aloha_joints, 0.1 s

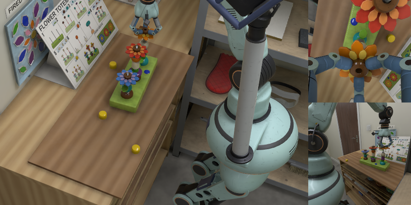R joints 13 16 106 2 51 -14, 435 -103 215, -1 0 -100, 100 -2 -1, 25, tips 0 -22 132, 17 9 132, -18 9 131. Torso joints 279. Base. Camera -184 1170 1378, 26 -62 -74, -88 -47 8
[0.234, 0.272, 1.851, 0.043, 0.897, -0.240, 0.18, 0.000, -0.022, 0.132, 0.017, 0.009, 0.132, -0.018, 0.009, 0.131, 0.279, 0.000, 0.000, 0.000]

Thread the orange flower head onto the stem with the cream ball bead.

[0.232, 0.280, 1.852, 0.042, 0.888, -0.238, 0.08, 0.000, -0.018, 0.129, 0.011, 0.005, 0.128, -0.012, 0.006, 0.128, 0.279, 0.000, 0.000, 0.000]
